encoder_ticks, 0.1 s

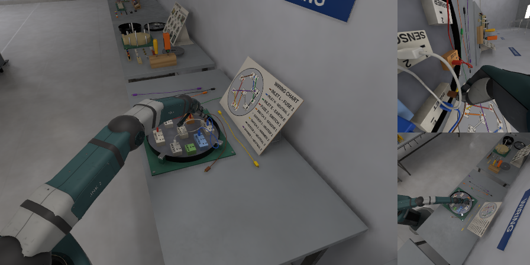R joints -17 75 39 12 -56, 872 236 84, 58 -34 -74, 52 86 1, 0, tips 16 42 125, 18 52 126, 6 45 63. Torso joints 626. Base. Camera 150 -361 766, 57 51 -65, 66 -75 0
1849,2906,2490,2182,1411,0,16,42,125,18,52,126,6,45,63,626,0,0,2048

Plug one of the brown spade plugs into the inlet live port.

1850,2918,2478,2191,1411,0,16,56,119,19,38,120,6,45,62,625,0,0,2048
